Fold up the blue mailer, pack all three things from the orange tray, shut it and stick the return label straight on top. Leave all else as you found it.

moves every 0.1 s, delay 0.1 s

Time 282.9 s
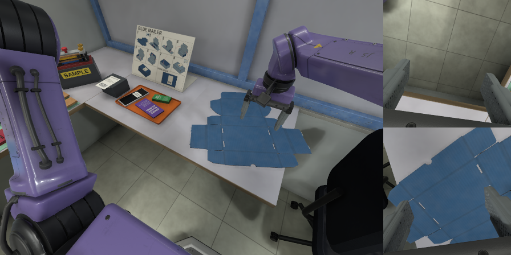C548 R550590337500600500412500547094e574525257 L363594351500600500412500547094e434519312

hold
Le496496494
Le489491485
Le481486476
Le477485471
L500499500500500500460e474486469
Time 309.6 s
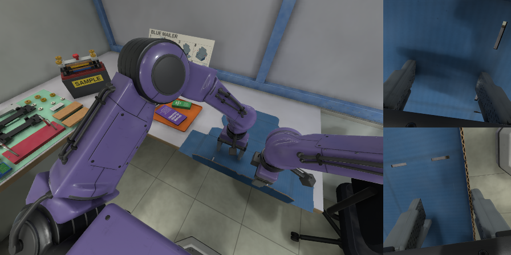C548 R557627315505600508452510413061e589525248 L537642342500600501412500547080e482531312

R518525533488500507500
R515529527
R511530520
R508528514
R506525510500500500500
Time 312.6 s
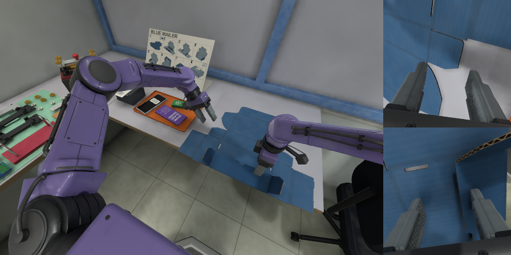C548 R562638324500600499452499412061e591539259 L518629378552581472429559539052e441551334

R499501498
R497489493
R493479486
R488474477
R485477471
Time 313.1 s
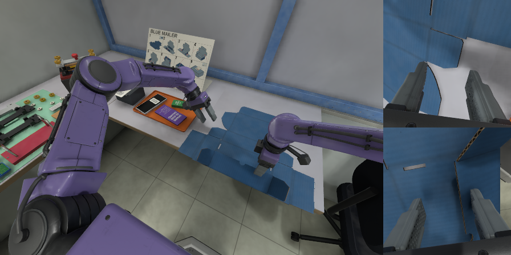C548 R559632319500600500452500412060e590534255 L518629377552581472429559539052e440551334

R483485468
R482494467499500500460e501485485
R482503466497500501500 L500501501
R484506470497500502500
R489506480
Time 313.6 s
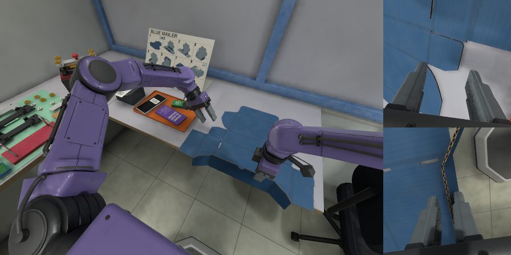C548 R553630308500600499452498412020e590528249 L518629377552581472429559539052e440551334

hold
hold
R500501499
R500501499499500500480
hold
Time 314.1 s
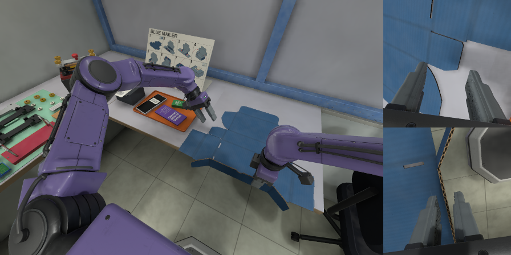C548 R552631305499600498452497412007e591528249 L518629377552581472429559539052e440551334

hold
R500500500
R500499500
R500490500
R500481500
R500474500
R500472500
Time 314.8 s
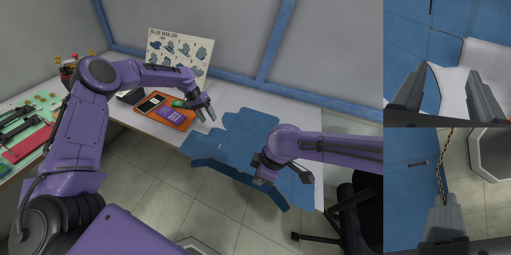C548 R552626305499600497452497412002e590526247 L518629377552581472429559539052e440551334

R500474500
R500477500
R500485500
hold
hold
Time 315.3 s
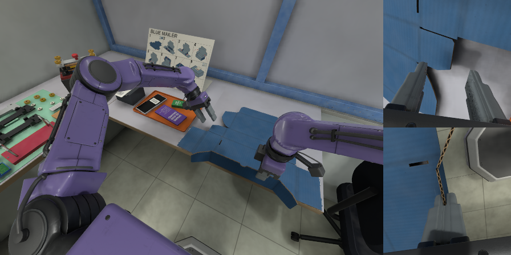C548 R552618305499600497452497412002e590523243 L518629377552581472429559539052e440551334

hold
hold
L512514494
L524526488
L535528482
L538517480
